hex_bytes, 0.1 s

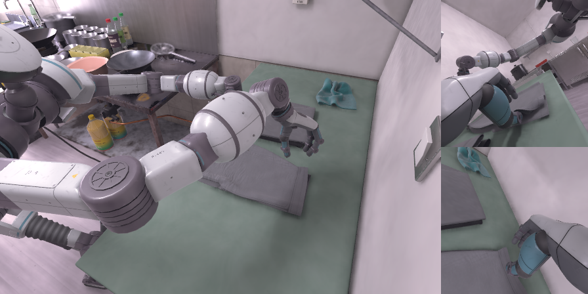R 230 572 588, 3 98 -17, 98 0 20, 50, tips 21 23 153, 30 93 154, 6 93 154. L -37 656 822, -14 72 -68, 14 69 71, 36, tips 21 -30 153, 30 -86 154, 6 -86 155. Base. Camera 697, -4 68 73, 100 5 0

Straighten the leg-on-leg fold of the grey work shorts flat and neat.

80080080080080080093C8008008008008008008008008008137CD820800800800B22800800800800800800800800800800800800
